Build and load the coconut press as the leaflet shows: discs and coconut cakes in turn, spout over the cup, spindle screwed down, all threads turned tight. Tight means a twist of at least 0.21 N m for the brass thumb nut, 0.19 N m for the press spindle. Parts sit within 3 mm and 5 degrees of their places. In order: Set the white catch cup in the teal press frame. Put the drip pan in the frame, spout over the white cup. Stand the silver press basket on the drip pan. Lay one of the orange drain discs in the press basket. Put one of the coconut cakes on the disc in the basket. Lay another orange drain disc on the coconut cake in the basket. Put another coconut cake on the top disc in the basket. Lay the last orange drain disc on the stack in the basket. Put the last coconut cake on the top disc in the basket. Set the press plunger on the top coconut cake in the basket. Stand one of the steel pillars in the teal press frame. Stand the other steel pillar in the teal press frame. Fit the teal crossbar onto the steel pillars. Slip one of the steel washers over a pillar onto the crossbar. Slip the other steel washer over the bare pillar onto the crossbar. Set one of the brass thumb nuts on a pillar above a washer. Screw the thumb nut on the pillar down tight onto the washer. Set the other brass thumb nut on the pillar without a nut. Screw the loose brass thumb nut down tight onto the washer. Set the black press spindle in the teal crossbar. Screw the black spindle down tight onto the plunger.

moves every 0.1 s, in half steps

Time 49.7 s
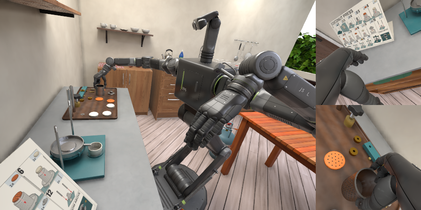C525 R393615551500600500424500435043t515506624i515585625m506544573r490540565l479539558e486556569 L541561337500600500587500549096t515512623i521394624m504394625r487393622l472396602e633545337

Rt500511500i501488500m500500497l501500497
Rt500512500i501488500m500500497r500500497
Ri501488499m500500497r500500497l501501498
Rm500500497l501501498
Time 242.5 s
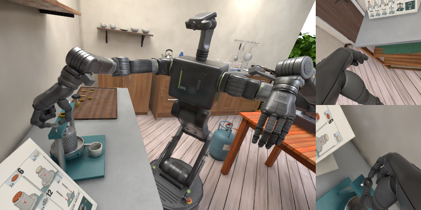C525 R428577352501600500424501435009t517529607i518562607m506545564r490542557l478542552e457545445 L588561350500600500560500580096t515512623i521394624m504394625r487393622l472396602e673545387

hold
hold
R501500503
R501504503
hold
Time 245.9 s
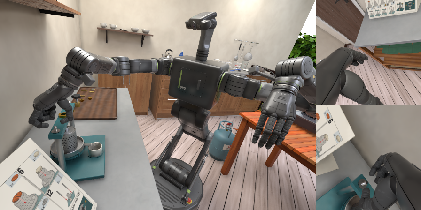C525 R428576352501600500423501436017t517524607i517569608m506544573r490540565l479539559e457544445 L589561350500600500560500580096t515512623i521394624m504394625r487393622l472396602e673545387

R487464547500510500500
R480476572500514500500
R473486595500518500500
R472492608500520500500e443506589
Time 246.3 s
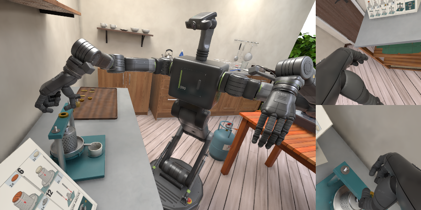C525 R423572368500600499417500444017t517524607i517569608m506544574r490540566l479539559e448544456 L588561350500600500560500580096t515512623i521394624m504394625r487393622l472396602e673545387

R471498614500522500500e448504593
R471500614503522499500
R472504612503524499500
R472506612501526498500
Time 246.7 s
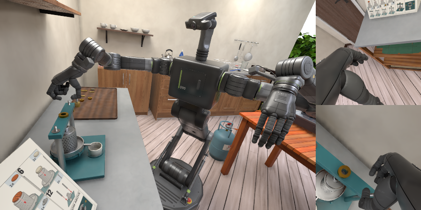C525 R417572391500600500409499459017t517524607i517569608m506544574r490540566l479539559e439546475 L589561350500600500560500580096t515512623i521394624m504394625r487393622l472396602e673545387

R472508612501524498500
R470508611501524498500
R470510611503526499500
R470510611503528499500e493500588
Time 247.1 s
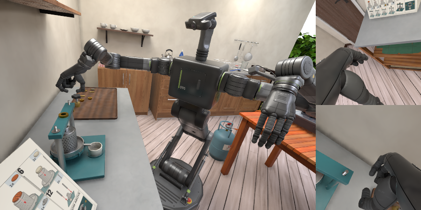C525 R411574414500600500403500477017t517524607i517569608m506544574r490540566l479539559e435548494 L588561350500600500560500580096t515512623i521394624m504394625r487393622l472396602e673545387

R472512612501528498500
R473510610500528500500
R471512609502528501500
R471512609501528498500
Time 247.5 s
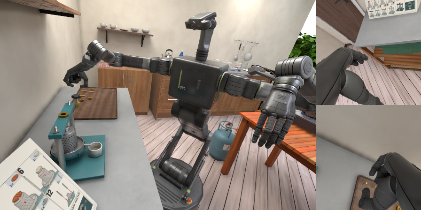C525 R405577437500600499400500497017t517524607i517569608m506544574r490540566l479539559e435549512 L588561350500600500560500580096t515512623i521394624m504394625r487393622l472396602e673545387

R472514608501528498500
R472514608502528501500
R473514606502528501500
R472514608500528500500
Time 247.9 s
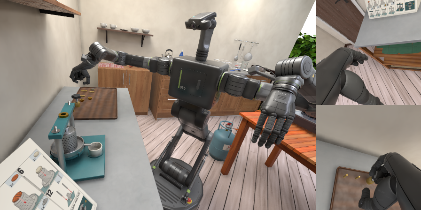C525 R399580460500600500402500518017t517524607i517569608m506544574r490540566l479539559e440549530 L588561351500600500560500580096t515512623i521394624m504394625r487393622l472396602e673545387

R472516608501528498500
R472516608501530498500
R473516606500530500500
R473518606502528501500
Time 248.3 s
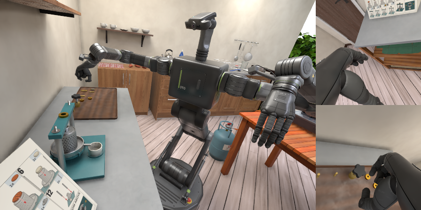C525 R394584483500600499408500538017t517524607i517569608m506544574r490540566l479539559e446547544 L588561351500600500560500580096t515512623i521394624m504394625r487393622l472396602e673545387

R472520608502528501500
R471520605500528500500
R471520605500528500500e533496544
R473522606500528500500e534494538
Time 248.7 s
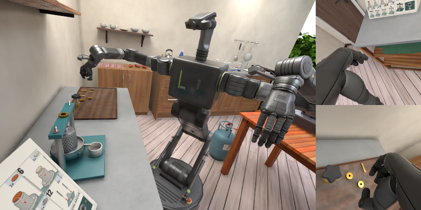C525 R387588506500600499417500556017t517524607i517569608m506544574r490540566l479539559e454544555 L589561351500600500560500580096t515512623i521394624m504394625r487393622l472396602e673545387

R473522604502528501500e530490532
R473522604502528501500e526490526
R472524603500526500500e520492519
R472528603500526500500e515498515
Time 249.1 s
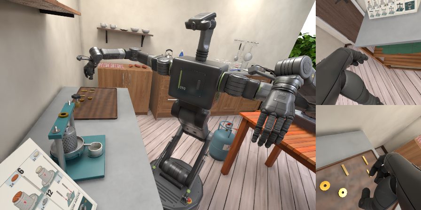C525 R382593525500600499428501570017t517524607i517569608m506544574r490540566l479539559e460543561 L589561351500600500560500580096t515512623i521394624m504394625r487393622l472396602e673545387

R472528601502526501500
R473530599502524501500
R475534600502524501500
R475538600502524501500
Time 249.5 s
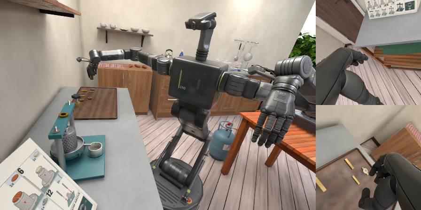C525 R376601550500600500444500583017t517524607i517569608m506544574r490540566l479539559e462542562 L588561351500600500560500580096t515512623i521394624m504394625r487393622l472396602e673545387

R475544596502524501500
R474548593502522501500
R476558583500522500500
R480568572500520500500
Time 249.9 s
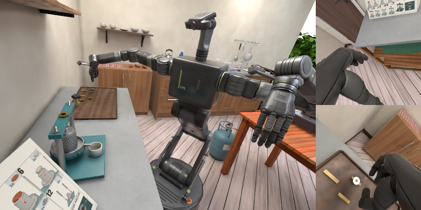C525 R371613570501600499459501591017t517524607i517569608m506544574r490540566l479539559e458544559 L588561351500600500560500580096t515512623i521394624m504394625r487393622l472396602e673545387

R487566547502516501500
R492556523502512501500
R498540506
R501524498
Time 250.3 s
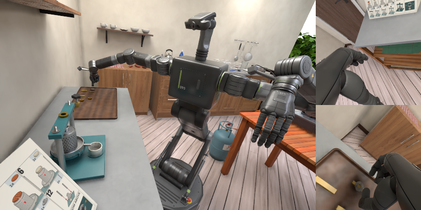C525 R369624575501600500465500594017t517524607i517569608m506544574r490540566l479539559e452547553 L588561351500600500560500580096t515512623i521394624m504394625r487393622l472396602e673545387

hold
hold
hold
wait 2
R500498496
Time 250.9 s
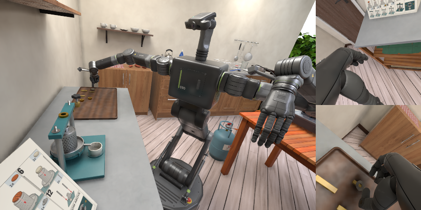C525 R369625575501600500465500594017t517524607i517569608m506544574r490540566l479539559e452547552 L588561351500600500560500580096t515512623i521394624m504394625r487393622l472396602e673545387

R499498491
hold
hold
R502496496
hold
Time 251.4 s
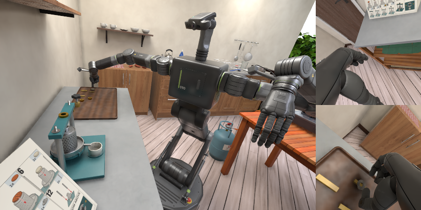C525 R369625574501600500465500594017t517524607i517569608m506544574r490540566l479539559e452547552 L588561351500600500560500580096t515512623i521394624m504394625r487393622l472396602e673545387

Rt500499500i500501500
R501506498t500498500i500503500
R501518498
R501526498501500503500
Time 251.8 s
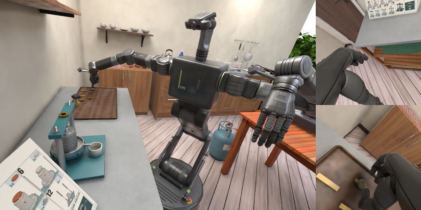C525 R370627574501600500465500594020t517523607i517571608m506544574r490540566l479539559e451548551 L588561351500600500560500580096t515512623i521394624m504394625r487393622l472396602e673545387

R501530498
R501524498
R501514498
R501506498
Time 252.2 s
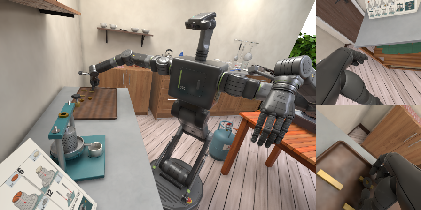C525 R369632574499600500465500594020t517522607i517572608m506544574r490540566l479539559e450549550 L588561351500600500560500580096t515512623i521394624m504394625r487393622l472396602e673545387

hold
hold
Rt500501500i500499500
Rt500505500i500495500
hold
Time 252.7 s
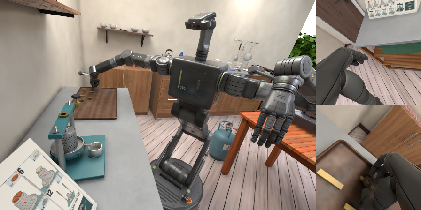C525 R370633574499600500465500594016t517525607i517569608m506544574r490540566l479539559e450549549 L588561351500600500560500580096t515512623i521394624m504394625r487393622l472396602e673545387

Ri500495500
Rt500502500i500495500
Ri500495500
Rt501502500i501495500
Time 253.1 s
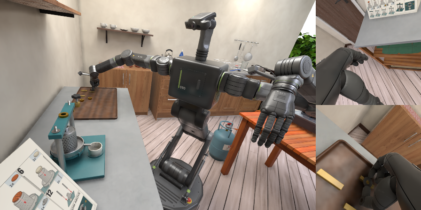C525 R370633574499600500465500594010t517528607i518563608m506544574r490540566l479539559e450549549 L588561351500600500560500580096t515512623i521394624m504394625r487393622l472396602e673545387

Rt501503500i501495500
Rt500502500i500497500
Rt499501498i500498498
Rt500503497i501496497m500500497r500500497l500500497
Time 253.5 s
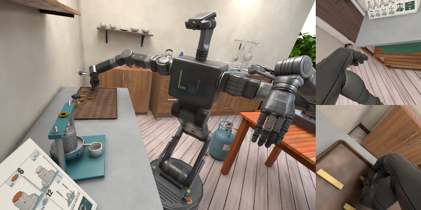C525 R370633574499600500465500594009t518528607i518562609m506544574r490540566l479539559e450549549 L588561351500600500560500580096t515512623i521394624m504394625r487393622l472396602e673545387

Rt500503498
Rt500504499i501495498m500500497r500500497l501500497
Rm500500497r500500497l501501498
Rm500500497l501501498
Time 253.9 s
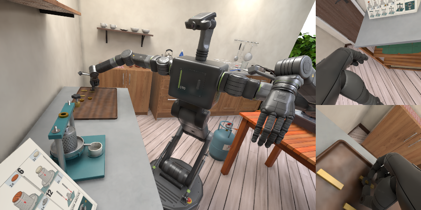C525 R370633574499600500465500594008t518530607i518562608m506544570r490540562l479540556e450549549 L588561351500600500560500580096t515512623i521394624m504394625r487393622l472396602e673545387

Rm500500497r500500497l500500498
Rm500500497r500500497l500500498
R501494498
R501486498m500500497r500501498l500501498
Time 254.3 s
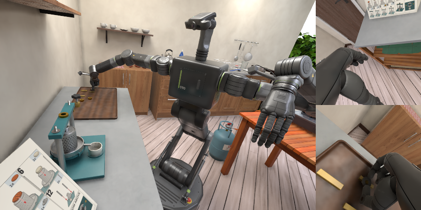C525 R370632574499600500465500594008t518530607i518562608m506544566r490540559l479540553e450549549 L588561351500600500560500580096t515512623i521394624m504394625r487393622l472396602e673545387

R500474496
R503464488500496500500
R506456474500492500500m500501500r499502499
R511454455500488500500
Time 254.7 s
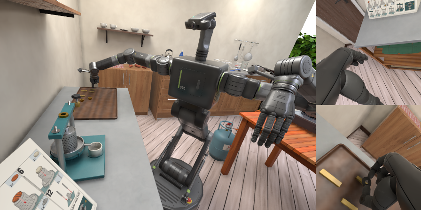C525 R370625571499600500462500592009t518530607i518562608m506544565r490542557l478541552e453546553 L588561351500600500560500580096t515512623i521394624m504394625r487393622l472396602e673545387

R515454435500486500500
R521454415500482500500e527490529
R523454405500478500500
R524454397498476499500
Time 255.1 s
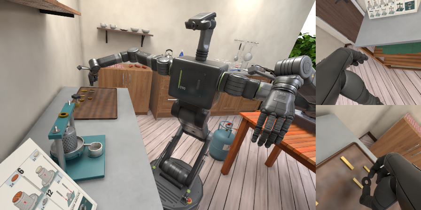C525 R375615553499600500449499586009t518530607i518562608m506545565r490543557l478541552e458544559 L588561351500600500560500580096t515512623i521394624m504394625r487393622l472396602e673545387

R527456396501474498500
R525460394501474498500
R525462394498474499500
R525464394498472499500
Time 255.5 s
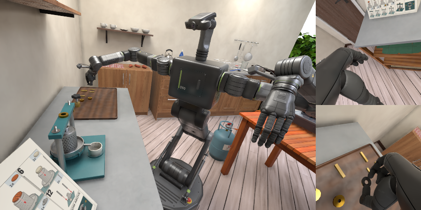C525 R380608534499600500435499576009t518530607i518562608m506545565r490543557l478541552e459543560 L588561351500600500560500580096t515512623i521394624m504394625r487393622l472396602e673545387

R525464394500470500500
R526464392500470500500
R526466392501470498500
R526468392499472497500
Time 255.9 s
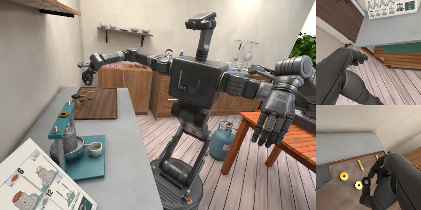C525 R386600509499600500419499558009t518530607i518562608m506545565r490543557l478541552e456544557 L589561351500600500560500580096t515512623i521394624m504394625r487393622l472396602e673545387

R525466389498470499500
R524466391500470500500
R525468394500470500500
R526470392500470500500
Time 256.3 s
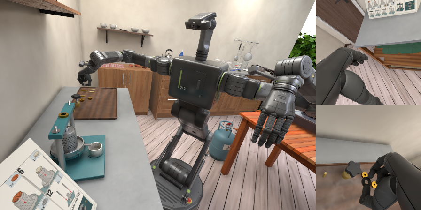C525 R392593486499600500408499539009t518530607i518562608m506545565r490543557l478541552e450546549 L588561351500600500560500580096t515512623i521394624m504394625r487393622l472396602e673545387

R525470394501470498500
R524468393501470498500
R524468391498470499500e466506438
R527470390498470499500e469500435
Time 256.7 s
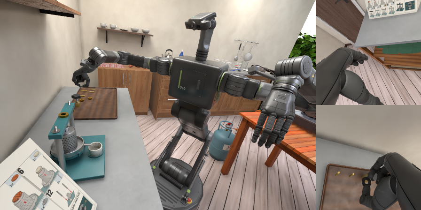C525 R397586464500600500402500518009t518530607i518562608m506545565r490543557l478541552e443549537 L588561351500600500560500580096t515512623i521394624m504394625r487393622l472396602e673545387

R528470392500472500500e470498427
R527472394500472500500
R525472394500472500500
R525472394500472500500
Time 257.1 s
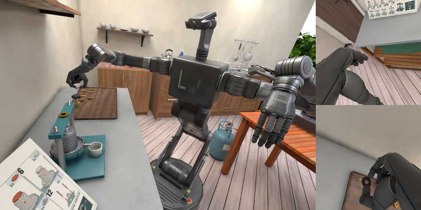C525 R403580441500600500400500498009t518530607i518562608m506545565r490543557l478541552e437548521 L588561351500600500560500580096t515512623i521394624m504394625r487393622l472396602e673545387

R526472392498472499500
R525474394497474501500e489490417
R527476394499476502500e494486417
R526476398500476500500
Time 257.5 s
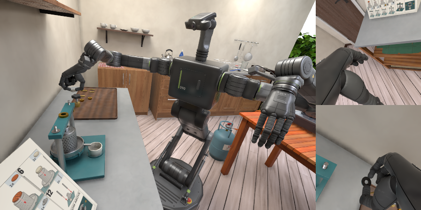C525 R408575418500600500402500479009t518530607i518562608m506545565r490543557l478541552e435547503 L588561350500600500560500580096t515512623i521394624m504394625r487393622l472396602e673545387

R523480404498478499500
R520484417497482501500
R517492433499486502500
R514502452500490500500
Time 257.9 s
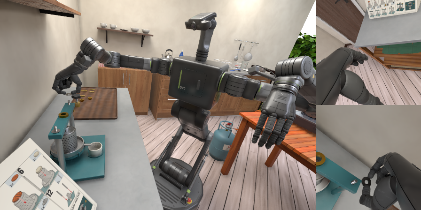C525 R413573402500600500406500467009t518530607i518562608m506545565r490543557l478541552e436545488 L588561350500600500560500580096t515512623i521394624m504394625r487393622l472396602e673545387

R509512469500494500500
R504516486
R499514497
R498506504
